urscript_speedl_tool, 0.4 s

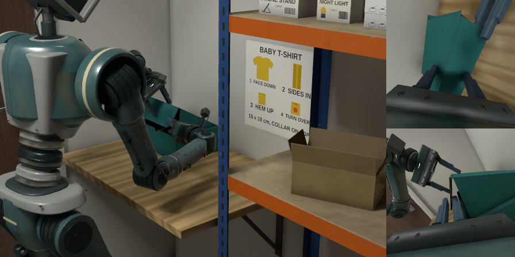R -83 607 1916, -56 -8 82, 75 37 55, 10. L -122 580 2008, 38 87 30, -68 49 -55, 64. Base. Camera 754, 0 31 95, 100 1 0

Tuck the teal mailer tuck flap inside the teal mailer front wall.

speedl(in_tool([0.006, -0.002, -0.069, 0.00, 0.00, 0.00]), a=5) # right
rq_move(231) # right
speedl(in_tool([0.000, 0.000, 0.000, 0.00, 0.00, 0.00]), a=5) # left
rq_move(107) # left
set_base([0.000, 0.000, 0.000])
